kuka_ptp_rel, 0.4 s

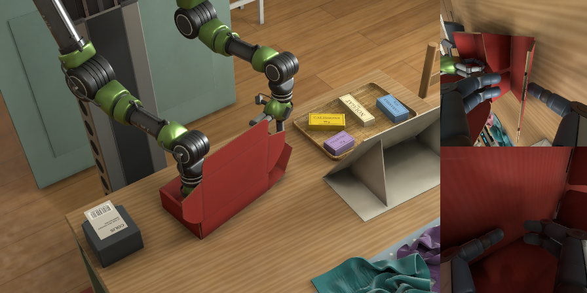R joints -19 16 65 -12 -77 -71, 549 -17 16, 11 51 -85, -10 86 50, 29, tips 0 -24 129, 12 23 130, -12 22 130. L joints 11 -2 93 5 -87 -93, 467 186 67, 16 -68 -71, -4 72 -70, 38, tips 0 29 130, 12 -27 131, -12 -26 130. Torso joints 753. Base. Camera 1532 -592 1293, -63 38 -68, 57 82 -7

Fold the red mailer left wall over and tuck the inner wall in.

R: GRIP(41.1)
R: SET_thumb({thumb_x 0.0, thumb_y 1.4, thumb_z 0.6})
L: PTP_REL {A1 -8.53, A2 -1.44, A3 7.08, A4 3.52, A5 -4.14, A6 9.23}
L: GRIP(37.8)
